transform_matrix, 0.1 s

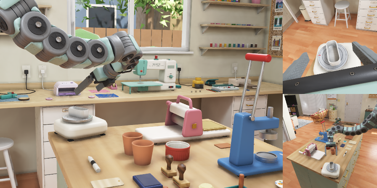R 496 385 207, -41 71 -58, 87 50 0, 110. Camera 187 -954 423, 37 91 -17, 93 -37 2
matrix: -0.293 0.866 -0.406 0.496 0.500 0.501 0.707 0.385 0.815 0.004 -0.579 0.207; gripper: 0.110

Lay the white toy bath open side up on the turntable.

done
